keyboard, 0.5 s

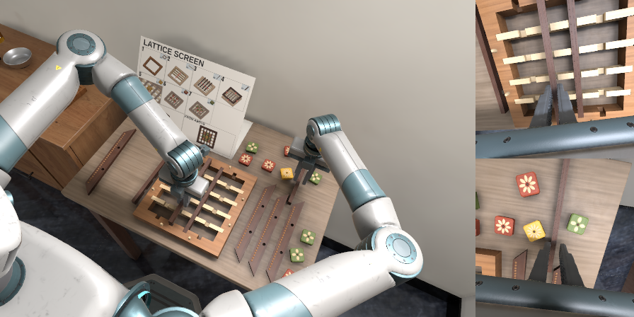R 255 883 498, 0 100 0, 90 0 -43, 19. L -119 888 411, -10 99 4, 90 11 -43, 11. Base. Camera 940, 5 84 54, 100 -5 0

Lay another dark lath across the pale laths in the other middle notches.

R> a2 f3 L> a1 f2 i1 x11
